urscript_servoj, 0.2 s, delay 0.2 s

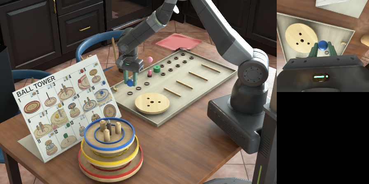R joints -49 50 83 0 47 -78, 454 357 111, 0 0 -100, 80 60 0, 33. Torso joints 478. Base. Camera -1067 1063 1152, 75 -37 -55, -44 -90 -1
servoj([-0.8583, 0.8640, 1.4493, -0.0022, 0.8282, -1.3575])
rq_move(178)
set_torso([0.478])
set_base([0.000, 0.000, 0.0000])

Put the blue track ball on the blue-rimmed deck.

servoj([-1.0381, 0.8235, 1.4278, -0.0017, 0.8916, -1.1956])
rq_move(255)
set_base([0.000, 0.000, 0.0001])
